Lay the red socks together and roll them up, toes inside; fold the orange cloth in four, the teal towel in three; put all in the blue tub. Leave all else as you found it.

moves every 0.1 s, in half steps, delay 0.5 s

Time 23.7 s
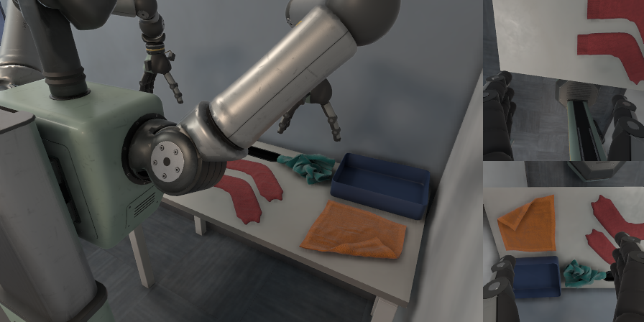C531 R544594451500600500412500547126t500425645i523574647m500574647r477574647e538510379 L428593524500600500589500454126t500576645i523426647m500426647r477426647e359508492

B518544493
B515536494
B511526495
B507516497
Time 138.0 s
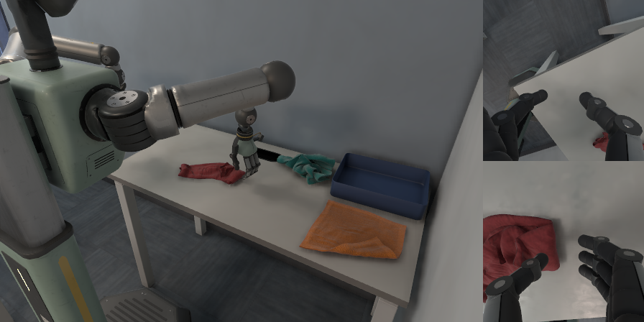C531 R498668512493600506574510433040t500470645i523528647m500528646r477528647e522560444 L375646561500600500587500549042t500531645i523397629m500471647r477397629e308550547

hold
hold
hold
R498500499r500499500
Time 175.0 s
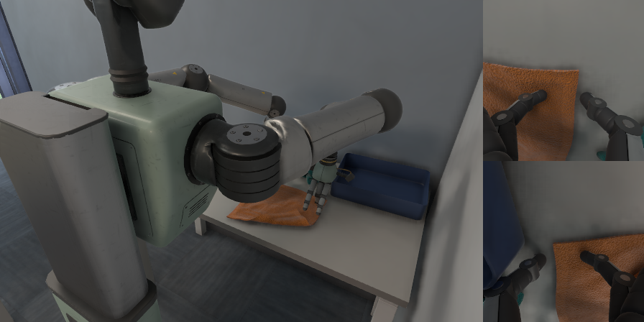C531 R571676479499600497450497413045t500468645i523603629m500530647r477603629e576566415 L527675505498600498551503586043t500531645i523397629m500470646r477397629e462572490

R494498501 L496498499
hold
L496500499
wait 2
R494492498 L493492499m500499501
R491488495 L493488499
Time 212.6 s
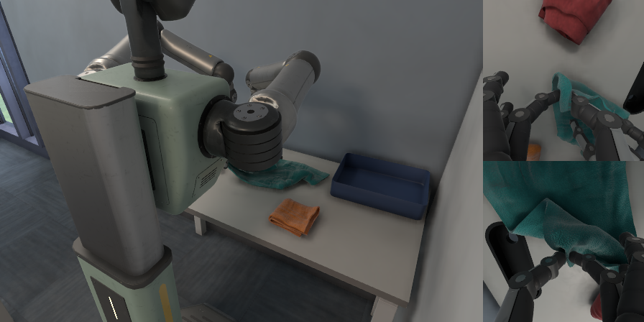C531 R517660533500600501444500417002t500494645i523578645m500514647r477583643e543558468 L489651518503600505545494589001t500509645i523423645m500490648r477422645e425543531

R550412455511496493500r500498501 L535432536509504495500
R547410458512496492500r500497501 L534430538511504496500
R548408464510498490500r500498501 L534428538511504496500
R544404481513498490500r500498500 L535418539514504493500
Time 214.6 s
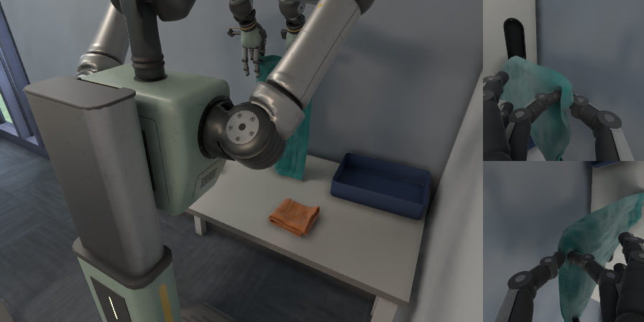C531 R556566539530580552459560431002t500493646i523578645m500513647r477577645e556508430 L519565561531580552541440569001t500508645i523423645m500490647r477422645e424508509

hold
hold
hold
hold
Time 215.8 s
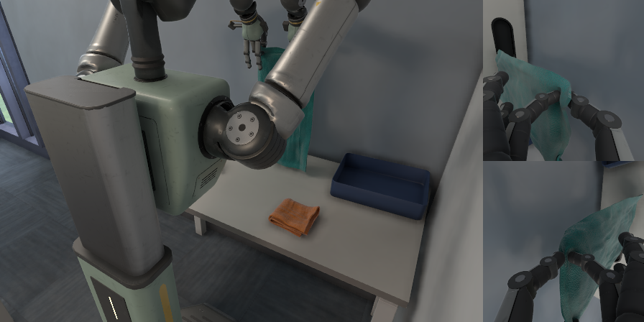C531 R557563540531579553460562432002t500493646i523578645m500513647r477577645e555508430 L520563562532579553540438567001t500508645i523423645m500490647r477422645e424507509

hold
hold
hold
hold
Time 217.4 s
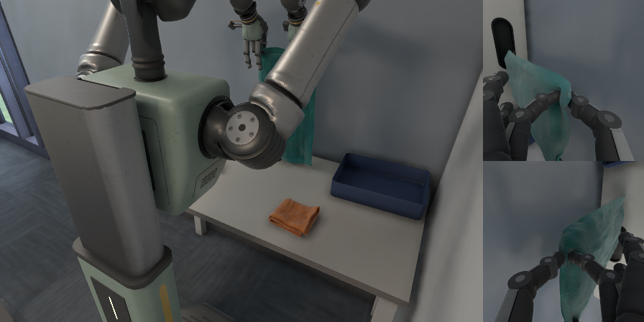C531 R557563540531579553460562432001t500493646i523578645m500513647r477577645e555508430 L520563562532579553540438567001t500508645i523423645m500490647r477422645e424507509

hold
hold
hold
hold
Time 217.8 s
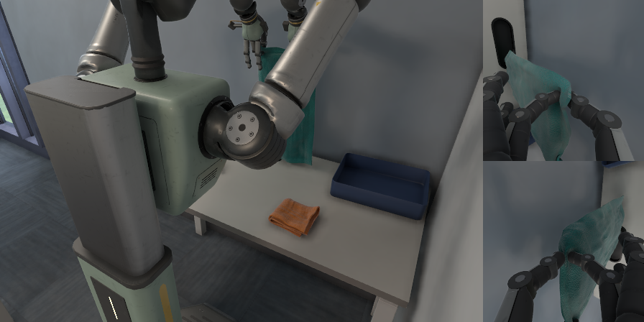C531 R557563540531579553460562432001t500493646i523578645m500513647r477577645e555508430 L520563562532579553540438567001t500508645i523423645m500490647r477422645e424507509

hold
hold
hold
hold
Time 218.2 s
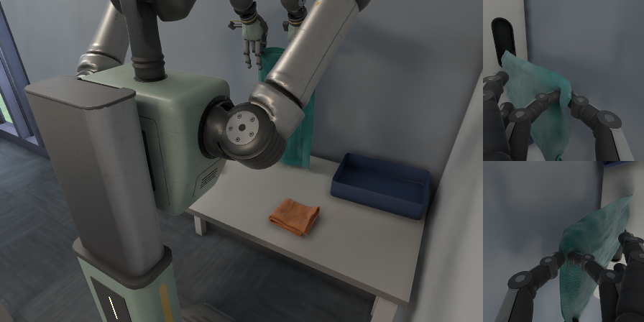C531 R557563540531579553460562432001t500493646i523578645m500513647r477577645e555508430 L520563562532579553540438567001t500508645i523423645m500490647r477422645e424507509

hold
hold
hold
hold
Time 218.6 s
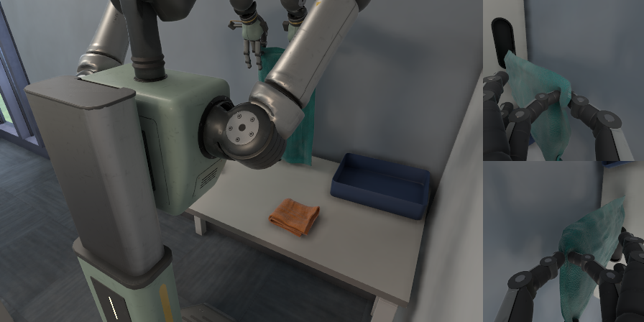C531 R557563540531579553460562432001t500493646i523578645m500513647r477577645e555508430 L520563562532579553540438567001t500508645i523423645m500490647r477422645e424507509

hold
hold
hold
hold
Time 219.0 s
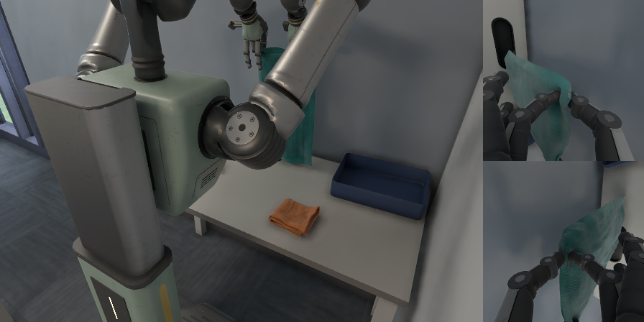C531 R557563540531579553460562432001t500493646i523578645m500513647r477577645e555508430 L520563562532579553540438567001t500508645i523423645m500490647r477422645e424507509

hold
hold
hold
hold
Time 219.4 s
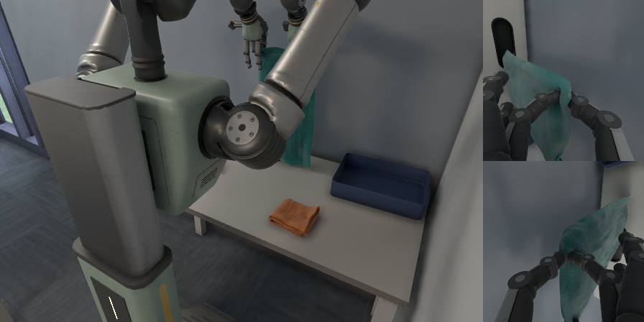C531 R557563540531579553460562432001t500493646i523578645m500513647r477577645e555508430 L520563562532579553540438567001t500508645i523423645m500490647r477422645e424507509

hold
hold
hold
hold
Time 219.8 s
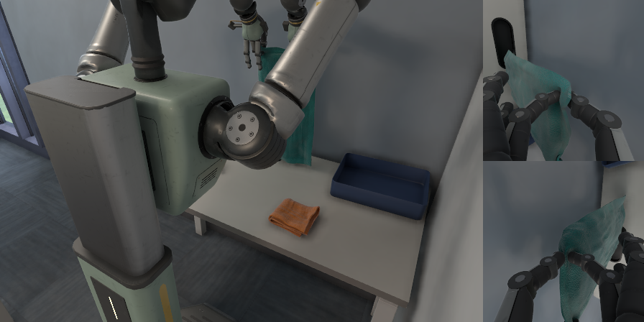C531 R557563540531579553460562432001t500493646i523578645m500513647r477577645e555508430 L520563562532579553540438567001t500508645i523423645m500490647r477422645e424507509

hold
hold
R488514480497500500500 L486512483497498503500
R475528461495500503500 L471524463495498503500
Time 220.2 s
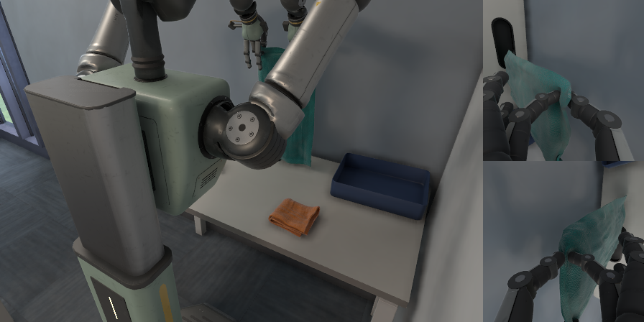C531 R557563540531579553460562432001t500493646i523578645m500513647r477577645e555508430 L520563562532579553540438567001t500508645i523423645m500490647r477422645e424507509

R462540443493500505500 L457534442493500505500
R453548428491500505500 L447542428491500505500
R448554421488500505500e516502480 L444548423489500507500e465502508
R448556421486500507500e505492478 L444550423488500508500e468490495
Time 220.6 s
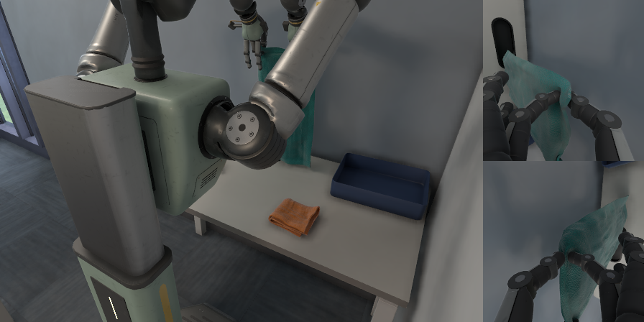C531 R557564539531579553460562432001t500493646i523578645m500513647r477577645e556508429 L520564561532579553540438568001t500508645i523423645m500490647r477422645e424507509

R449558420486502507500e498486477 L442552422488500508500e470486489
R451558421486502507500e503494484 L444552423488498508500e474494497
R450560423485500509500e511504493 L446556424485498509500e482504506
R451562424484500510500e514510499 L447558426484500510500
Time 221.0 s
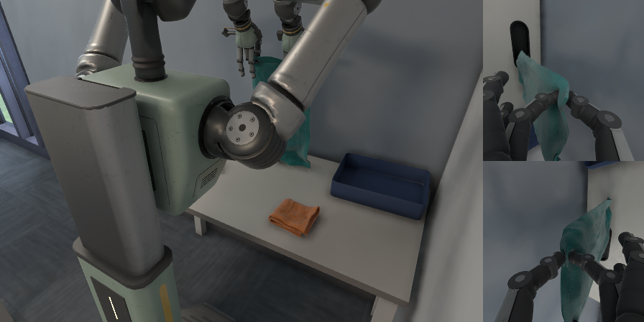C531 R549573527528582549458557429002t500493646i523578645m500513647r477577645e560508424 L511571549529583548542444571001t500508645i523423645m500490648r477422645e416507510

R454564424481500510500e513514503 L448562424483500512500
R455566422480500512500e513516506 L450564423481500513500
R454564424480500512500 L450564425480500512500
R456566425480500512500 L450566425480498512500
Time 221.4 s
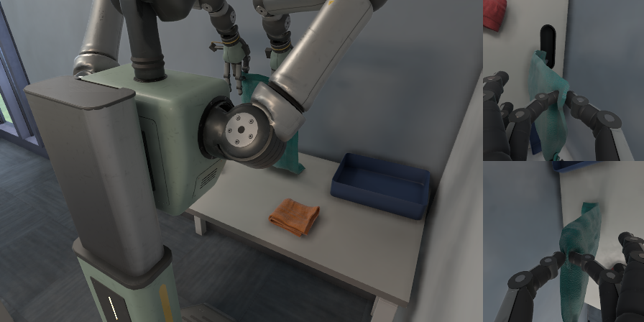C531 R538585510524588541455548425001t500494646i523578645m500513647r477577645e561506419 L500582532525588542545452575001t500508645i523423645m500490648r477422645e410505509

R456572428478500511500 L451572427479498513500
R458576432477500512500 L455574432477500515500
R458580435476500514500 L455578435477500515500
R461582437476500514500 L457582436477500515500
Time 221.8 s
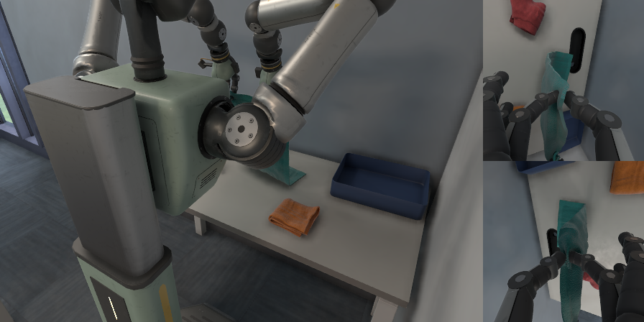C531 R528598493517594530452535419001t500494645i523578645m500513647r477577645e564509419 L491595516518594530548465580001t500508645i523423645m500490648r477422645e408508511

R464584440476500514500 L460586439477500515500
R468590445477500515500 L463590444477500515500
R473596454479500513500 L470594455477500512500
R479598465480500512500 L477596465479500513500
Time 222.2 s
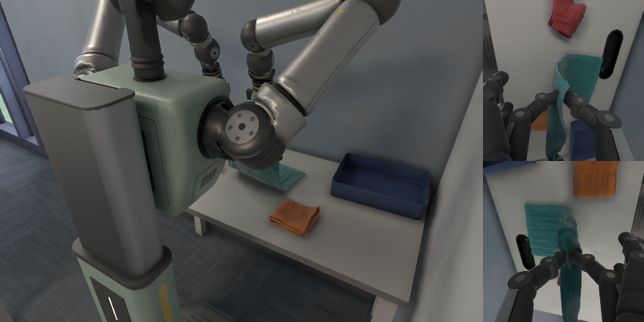C531 R519613478509598516450518416001t500494645i523578645m500513647r477577645e567515425 L481610501509598516550482585000t500508645i523423645m500490648r477422645e411514517

R485582475481500510500 L482582475484500510500
R490562481486500507500 L487562481488500508500
R493532489 L492532488
R495512493499500502500 L495510493497500500500
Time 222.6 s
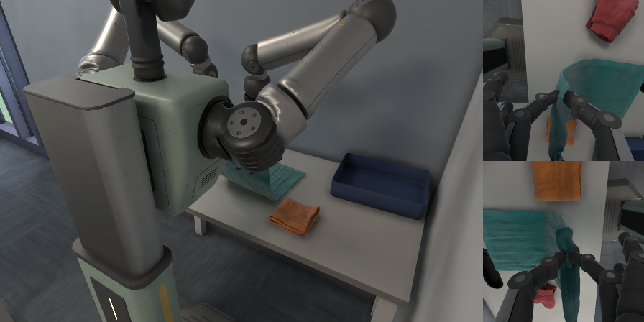C531 R512631466499600500449499414001t500494645i523578645m500514647r477577645e570528434 L474629489500600500551501586000t500508645i523423645m500490648r477422645e418526524

L495500496
hold
hold
hold
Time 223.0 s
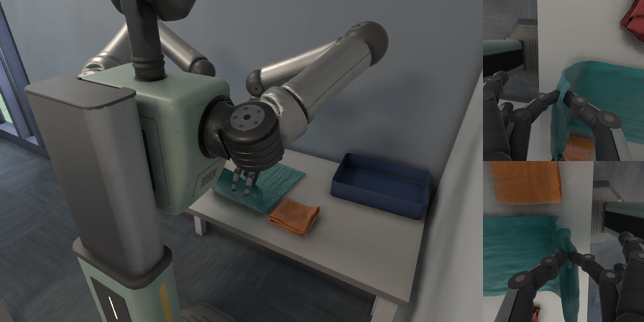C531 R509647462493599489449487415001t500495645i523578645m500514647r477577645e571538440 L472645484493599489550514585000t500508645i523423645m500490648r477422645e423537529

R513496516497500500500 L512502517499500502500
R528496536496500502500e501496496 L526506537497500503500e506504499
R543508558495500503500e502504501 L543520558495500503500e514512501
R553522572495500503500e497518513 L551534570495500503500e526524503
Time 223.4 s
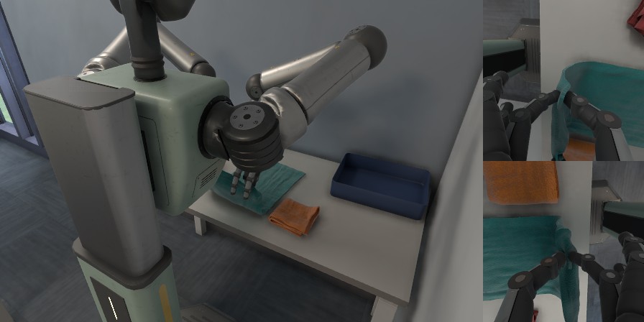C531 R509647461493599489449487415001t500495645i523578645m500514647r477577645e572539440 L471645484493599488551514585000t500508645i523423645m500490648r477422645e423537529

R554540573495500503500e493530525 L551546573496500502500e534534502
R549554569 L549554569497500503500e540538502
R543558561499500502500 L543556561499500502500e541542500
R539556553499500502500 L538556552499500502500e540542499
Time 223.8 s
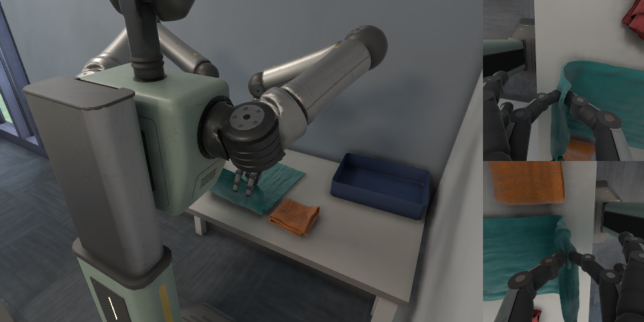C531 R513647467492599487449484415001t500495645i523578645m500514647r477577645e572539440 L475646489492599487550516585000t500508645i523423645m500490648r477422645e424539529

R530554543 L530554543e537538496
R523552532 L525550533e532536495
R518546522 L518542522501500498500e523534498
R513538519t500515492m500474487e490538518 L513536519i500499500e521530496
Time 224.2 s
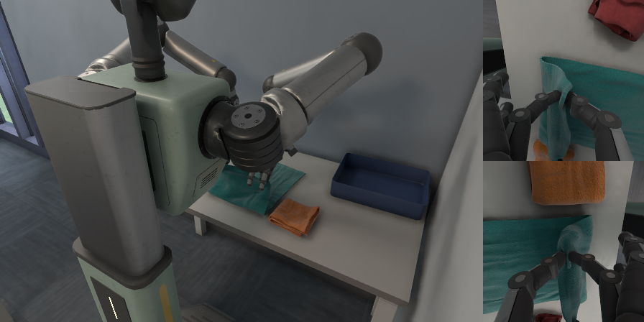C531 R524657483490598483450480416001t500495645i523578645m500514648r477577645e570546446 L486657505489598483550520584000t500508645i523423645m500490648r477422645e432547529

R510520513t500507495i500507497m500482491r500507497e494528511 L510520513t500492495i500493497m500519490r500493497e517516496
R508506509t500492499i500514492m500498497r500514492 L507506511t500507499i500482491m500501496r500483491
R505498509t500481500i500523485m500509499r500519489 L505500509t500517500i500482489m500488498r500485491
R505498509t500480501i500517488m500511500 L505498509t500518501i500485490m500485499r500487491
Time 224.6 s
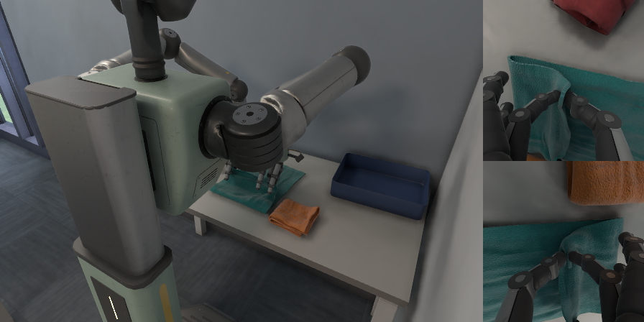C531 R531670492489598482450479416001t500495645i523578645m500514648r477577645e567554451 L493669515489598482550521584000t500508645i523423645m500490648r477422645e439554529

R505498509505500497500t500483501i500512491m500512501r500512491 L508498509505500497500t500515501i500494495m500485501r500490492
R508498512511500493500t500492500m500505500r500507494 L510496513511500493500t500507501i500494495m500493501r500490492
R511490515520500488500t500498500 L516488521520500488500t500502500i500495496m500498500
R511478515527500483500 L518478522527500483500i500496496
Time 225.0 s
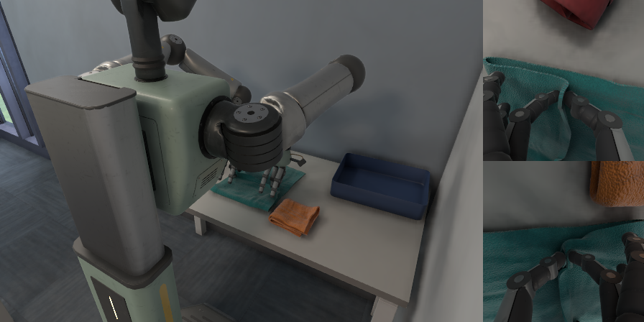C531 R533673495489598482450479416008t500488644i523591638m500514646r477590639e566557452 L495672518489598482550521584006t500513644i523407637m500489645r477409639e441556528

R503450505521500487500 L508450509521500487500m500501500r500499499
R490428487 L490430490i500498498
R469436456503500497500 L469436459503500497500i500498498
R451460431e508470481 L451460431e467466502
